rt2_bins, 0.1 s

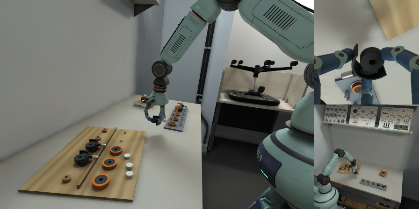R 510 -167 101, 5 -12 -99, 70 -70 12, 44, tips 0 -29 146, 26 15 146, -26 16 146. Base. Camera 341 527 391, 23 -93 -29, -96 -26 9

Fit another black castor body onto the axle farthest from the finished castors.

0 121 110 128 128 127 127 203 128 128 128 128 128 128 128 128 128 128 128 128
